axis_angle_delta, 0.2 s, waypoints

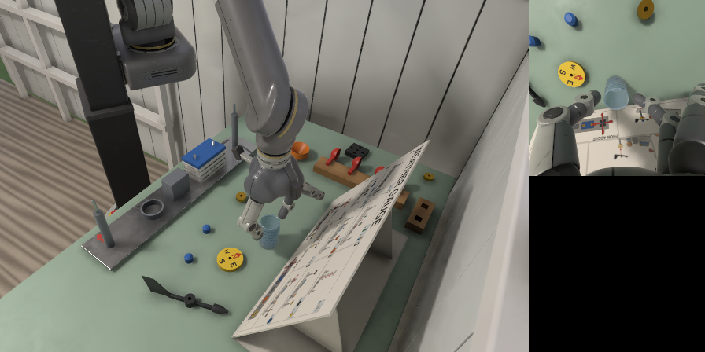R 135 -595 73, 3 1 -100, 95 31 3, 54, tips 0 -40 175, 30 124 158, 0 38 178, -30 125 157. Base. Camera -125 -1028 665, 36 64 -68, 89 -45 4

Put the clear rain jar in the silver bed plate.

position: 0.0 0.0 -0.9; rotation: -0.20 -0.61 -0.77 0.4; gripper: 4.7; thumb: 0.0 0.4 0.0; index: 0.0 0.1 -0.1; middle: 0.0 -0.5 0.0; ring: 0.0 0.0 0.1
base: 0.0 0.0 0.0
